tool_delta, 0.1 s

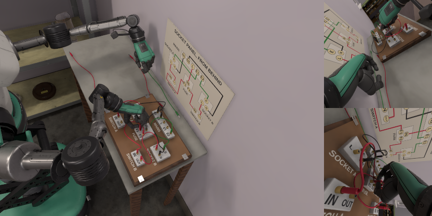R -4 829 476, 36 77 -52, 90 -15 41, 0, tips 16 36 106, 19 56 109, 7 45 63, -10 43 56, -22 42 51. L -17 792 770, 0 100 1, -56 -1 83, 6, tips 18 -32 106, 18 -62 108, 6 -44 75, -10 -40 66, -22 -39 60. Base. Camera 900, 8 82 57, 99 -10 0

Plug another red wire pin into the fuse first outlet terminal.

R497503484498515502504t500496501i499504500m500500501r500500500l501500501 L501500500500500500499t500500500i500500500m500500500r500500500l500500500 B500500500
